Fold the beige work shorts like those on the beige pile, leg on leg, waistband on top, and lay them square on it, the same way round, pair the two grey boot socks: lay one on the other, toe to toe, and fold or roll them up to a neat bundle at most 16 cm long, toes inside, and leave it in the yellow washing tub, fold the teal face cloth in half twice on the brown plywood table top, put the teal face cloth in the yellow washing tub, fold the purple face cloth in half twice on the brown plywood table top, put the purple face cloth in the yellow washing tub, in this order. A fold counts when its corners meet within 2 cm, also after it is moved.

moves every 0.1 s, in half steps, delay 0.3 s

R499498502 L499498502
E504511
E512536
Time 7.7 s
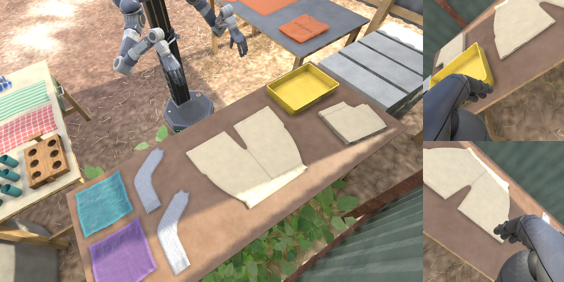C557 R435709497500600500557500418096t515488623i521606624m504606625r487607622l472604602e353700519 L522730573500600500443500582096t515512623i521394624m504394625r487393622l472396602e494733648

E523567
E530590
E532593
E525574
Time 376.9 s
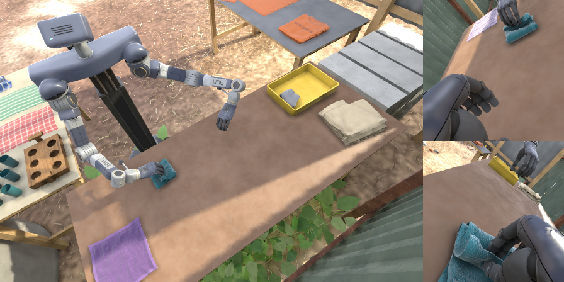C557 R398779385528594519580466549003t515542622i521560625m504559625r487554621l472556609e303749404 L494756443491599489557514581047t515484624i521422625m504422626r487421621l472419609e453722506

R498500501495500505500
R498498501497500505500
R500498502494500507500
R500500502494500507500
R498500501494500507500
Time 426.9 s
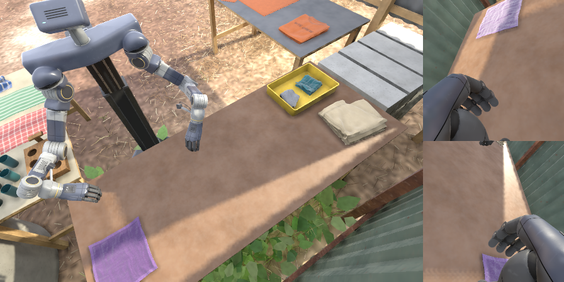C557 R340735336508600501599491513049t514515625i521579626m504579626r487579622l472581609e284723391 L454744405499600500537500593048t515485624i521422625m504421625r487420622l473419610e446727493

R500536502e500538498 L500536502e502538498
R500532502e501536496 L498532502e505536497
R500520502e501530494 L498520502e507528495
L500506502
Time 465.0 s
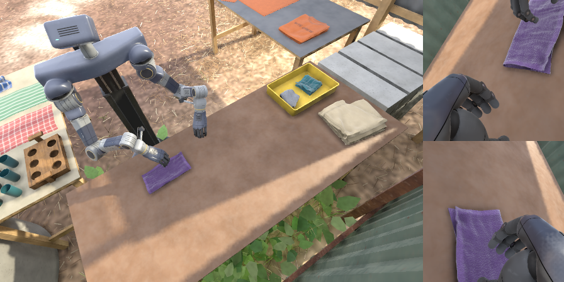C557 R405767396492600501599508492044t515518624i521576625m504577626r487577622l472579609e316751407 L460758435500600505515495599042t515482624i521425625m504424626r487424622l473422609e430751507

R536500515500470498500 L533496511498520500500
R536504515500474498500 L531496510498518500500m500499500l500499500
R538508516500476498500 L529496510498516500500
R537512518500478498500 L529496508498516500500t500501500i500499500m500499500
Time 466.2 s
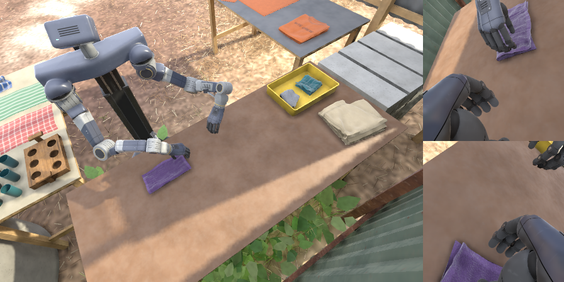C557 R430775405494600497587507550048t515516624i521578625m504578626r487578622l472581610e336738400 L481756441500600500553500585046t515484624i521422625m504422626r487422622l473420609e448737508

R498522502 L500498500
R498522502 L500500502500502500500
R498518502
R498512502 L498498502500502500500
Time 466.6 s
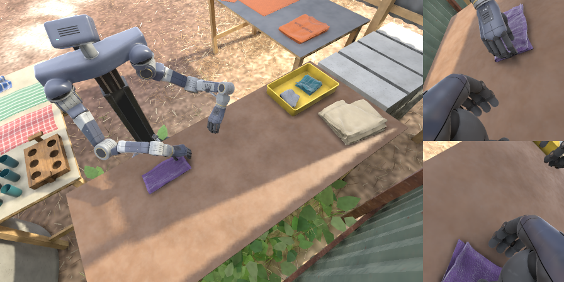C557 R431780406495600497585506553048t515516624i521578625m504578626r487578622l472581610e337739401 L482756441500600500556500583046t515484624i521422625m504422626r487422622l473420609e450736507

R498508500
R498506500
hold
hold
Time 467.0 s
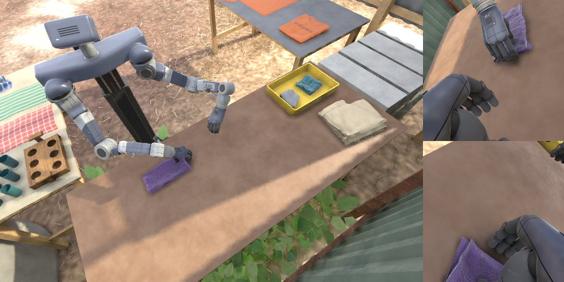C557 R431784406495600497585506553048t515516624i521578625m504578626r487578622l472581610e337740402 L482756441499600500557500582046t515484624i521422625m504422626r487422622l473420609e450735507

hold
hold
hold
R496498501 L496498501
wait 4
R498502500
hold
R498502502
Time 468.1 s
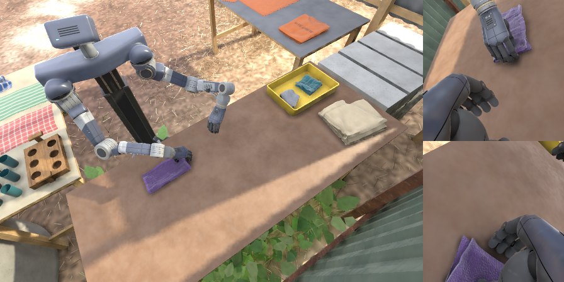C557 R430784406495600497585506553048t515516624i521578625m504578626r487578622l472581610e337740402 L482756441499600500557500582046t515484624i521422625m504422626r487422622l473420609e450735507

hold
R498502502
R496504499t500503500i500499500m500499500r500494500l501494500
R492504498t501509499i500496500m500498500 L498498500
R490504498t501514498i500494499m500496499
R491504496t501517497i500491499m500495499r500498500l500497500
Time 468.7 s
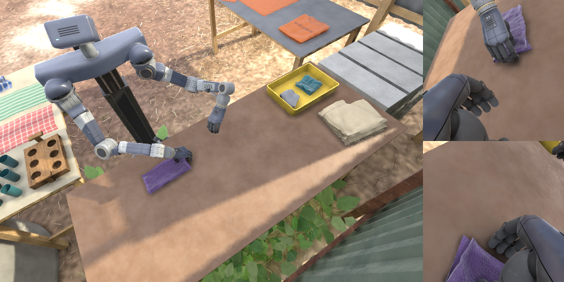C557 R431785406495600497585506553047t515516624i521578625m504578625r487577622l472579610e337740402 L482756441499600500557500582046t515484624i521422625m504422626r487422622l473420609e450735507

R491504496t500511498i500493499m500495499r500497500l500497500
R491502496t501510497i500492499m500495499r500496500l500496500
R490502498t501508498i500493499m500495499r500495500l500496500
R490504498m500496500l500496500
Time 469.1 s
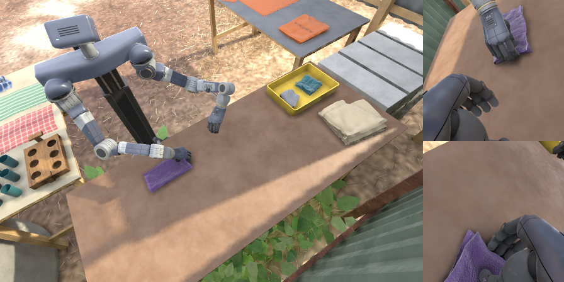C557 R430785405495600497585506553027t516530622i521571624m504573624r487572622l473574610e336740402 L482756441499600500557500582046t515484624i521422625m504422626r487422622l473420609e450735507

R492502498t500504500i500496500m500496501r500496500l500496500
R491502496t500503500m500497500
R491504496t500504500i500496500m500496500r500496500l500497500
R491504496t500502500r500496500l500496500
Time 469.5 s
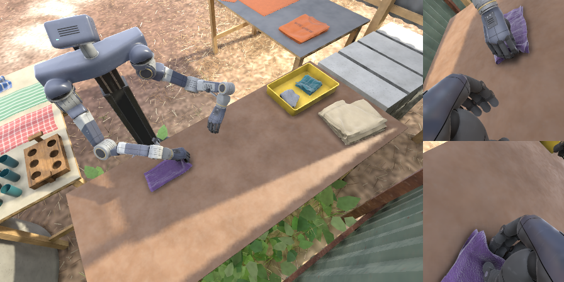C557 R428785405495600497585506553012t516539620i521564624m504567624r487566622l473568610e335741402 L482756441499600500557500582046t515484624i521422625m504422626r487422622l473420609e450735507

R491506496t500504499i500495499m500497500
R489506496t500502500m500497500r500497500l500497500
Rt500500501i499496499l500498500
Rt499498501i499498500m500499500r500498499l500498500
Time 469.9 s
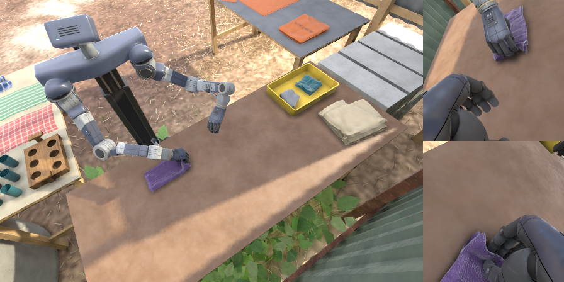C557 R427785404495600497585505553007t516541621i521562624m504564624r487562622l473564610e334741402 L482756441499600500557500582046t515484624i521422625m504422626r487422622l473420609e450735507

R494506499t499496501r500498499l500498500
Rt499495502i500499501
Rt500494502i500500501m500500501
hold
Rr500499500l500499500
